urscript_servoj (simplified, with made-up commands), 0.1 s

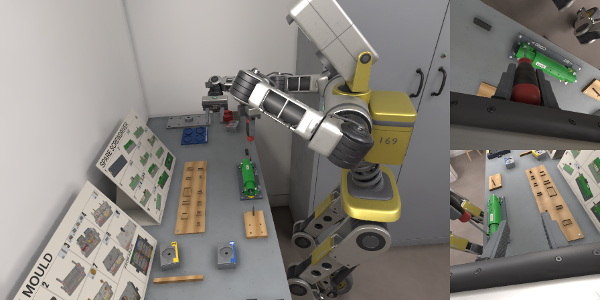R joints 72 33 -61 41 128 -99 -94, 544 -189 192, -21 86 -47, 97 24 0, 50. L joints 112 -14 -110 75 -61 73 114, 378 -142 183, 0 0 -100, -55 84 0, 29. Torso joints 392. Base. Camera 128 903 758, 28 -81 -52, -96 -29 -7
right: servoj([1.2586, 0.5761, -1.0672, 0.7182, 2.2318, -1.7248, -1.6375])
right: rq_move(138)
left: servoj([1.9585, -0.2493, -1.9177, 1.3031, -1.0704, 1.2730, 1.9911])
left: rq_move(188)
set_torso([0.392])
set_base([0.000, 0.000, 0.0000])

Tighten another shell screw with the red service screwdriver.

right: servoj([1.2587, 0.5751, -1.0673, 0.7158, 2.2316, -1.7254, -1.6388])
left: servoj([1.9383, -0.2507, -1.9214, 1.3035, -1.0887, 1.2660, 1.9326])
left: rq_move(204)
set_base([0.000, 0.000, 0.0001])
